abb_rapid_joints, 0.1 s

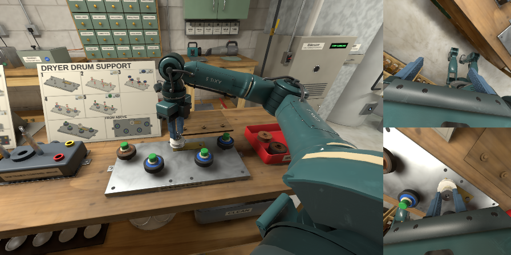R joints 92 53 -78 101 -86 103 -150, 458 -256 85, 0 0 -100, 33 -94 0, 28. L joints -6 132 43 106 141 -104 42, 309 271 302, 0 1 -100, 0 -100 -1, 110. Torso joints 257. Base. Head -37 34. Camera 99 -52 384, 66 -49 -56, -60 -80 0
T_ROB_R: MoveAbsJ [91.7,53.0,-77.7,101.5,-85.9,103.1,-150.3], vmax, fine, tool0;
T_ROB_R: g_MoveTo 27.5;
T_ROB_L: MoveAbsJ [-5.7,131.6,43.0,106.4,140.9,-103.7,41.6], vmax, fine, tool0;
T_ROB_L: g_MoveTo 110.0;
Set_torso [257.3];
Set_base [0.0,0.0,0.0];
Set_head [-36.6,34.3];

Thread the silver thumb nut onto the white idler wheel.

T_ROB_R: MoveAbsJ [91.3,53.3,-77.9,101.7,-86.2,102.7,-150.3], vmax, fine, tool0;
T_ROB_R: g_MoveTo 1.0;
T_ROB_L: MoveAbsJ [-5.8,131.8,43.0,106.3,140.9,-103.7,41.5], vmax, fine, tool0;
Set_base [-0.1,-0.1,0.0];
Set_head [-36.5,34.4];
